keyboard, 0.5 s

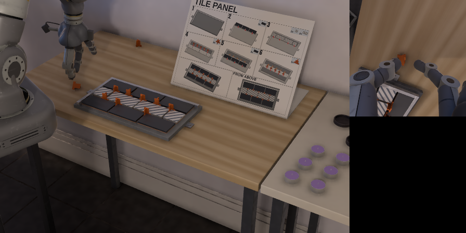R -354 842 1542, -11 99 0, 17 2 98, 24, tips 0 -25 176, 30 125 157, 0 23 178, -30 125 157. Base. Camera 906, -1 56 83, 100 2 0

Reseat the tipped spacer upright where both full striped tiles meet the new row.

> d4 f1 s8 i4 q2 j16
